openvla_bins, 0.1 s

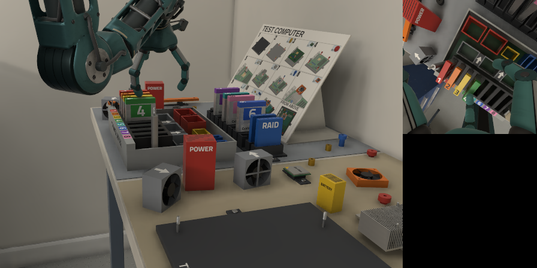R -107 -125 966, -4 82 57, 35 54 -77, 138, tips 0 -116 131, 50 29 152, -50 29 153. Base. Camera 331, 3 -95 -32

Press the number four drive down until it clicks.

128 133 130 128 128 128 238 128 128 128 128 128 128 128 128 128 128 128 128
